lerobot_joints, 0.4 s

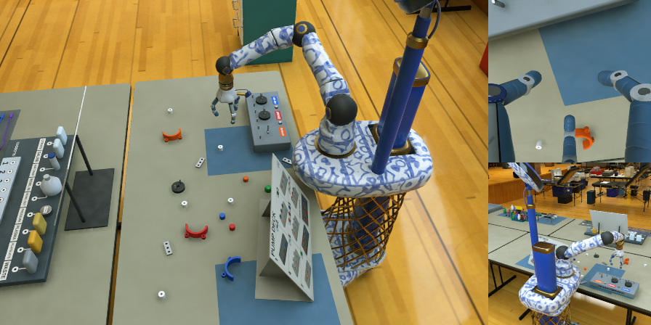R joints -100 -63 -113 97 -63 67 -40, 448 -299 915, -1 0 -100, 69 72 -1, 84, tips 0 -50 146, 43 25 146, -44 25 146. Torso joints 579. Base. Camera 542 1174 2166, -7 -68 -73, -99 12 -1
{"j1.pos": -100.1, "j2.pos": -63.0, "j3.pos": -112.9, "j4.pos": 96.6, "j5.pos": -63.5, "j6.pos": 67.5, "j7.pos": -40.4, "grip.pos": 59, "thumb_x.pos": 0.0, "thumb_y.pos": -50.0, "thumb_z.pos": 146.4, "index_x.pos": 43.1, "index_y.pos": 24.8, "index_z.pos": 146.2, "middle_x.pos": -44.1, "middle_y.pos": 25.3, "middle_z.pos": 146.3, "t1.pos": 579.1, "forward.pos": 0.0, "left.pos": 0.0, "turn_left.pos": 0.0}

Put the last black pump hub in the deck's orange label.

{"j1.pos": -117.3, "j2.pos": -65.8, "j3.pos": -115.4, "j4.pos": 89.5, "j5.pos": -62.9, "j6.pos": 67.4, "j7.pos": -23.0, "grip.pos": 60, "thumb_x.pos": 0.0, "thumb_y.pos": -50.1, "thumb_z.pos": 146.3, "index_x.pos": 43.4, "index_y.pos": 25.1, "index_z.pos": 146.2, "middle_x.pos": -44.0, "middle_y.pos": 25.3, "middle_z.pos": 146.4, "t1.pos": 579.1, "forward.pos": 0.1, "left.pos": 0.0, "turn_left.pos": 0.0}
